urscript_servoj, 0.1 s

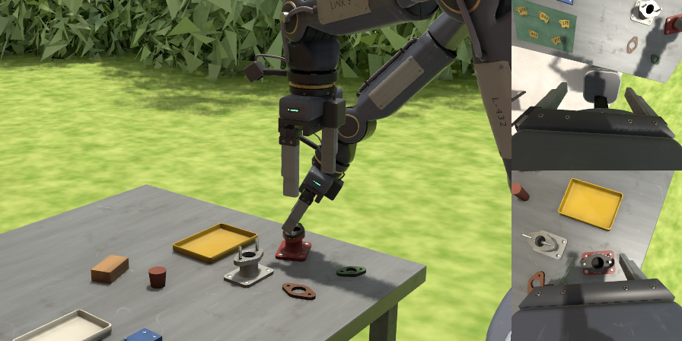R joints -5 42 -10 95 -9 14 -14, 609 -195 895, 48 14 -87, 28 -96 0, 84. L joints -26 22 -1 91 -18 77 31, 434 99 1092, 0 0 -100, 0 -100 0, 110. Torso joints 522. Camera 10 985 1411, 48 -82 -30, -87 -50 0
servoj([-0.0818, 0.7408, -0.1736, 1.6498, -0.1562, 0.2528, -0.2468]) # right
rq_move(60) # right
servoj([-0.4602, 0.3795, -0.0160, 1.5888, -0.3179, 1.3408, 0.5443]) # left
rq_move(0) # left
set_torso([0.522])

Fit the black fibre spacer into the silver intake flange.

servoj([-0.0779, 0.7457, -0.1721, 1.6494, -0.1564, 0.2482, -0.2485]) # right
